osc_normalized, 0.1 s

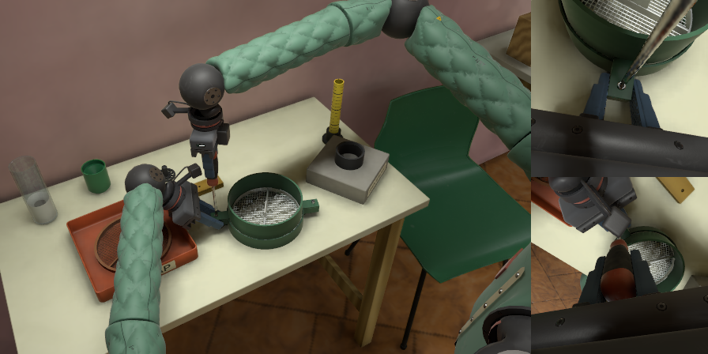R 774 70 199, -1 0 -100, 47 -88 0, 28. L 775 71 27, -49 -51 -70, -72 69 0, 26. Camera 190 665 940, 43 -59 -68, -81 -59 -1

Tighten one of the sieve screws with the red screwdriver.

[0.001, 0.003, 0.000, 0.000, 0.000, 0.000, 1.00, 0.000, 0.000, 0.000, 0.000, 0.000, 0.000, 1.00]
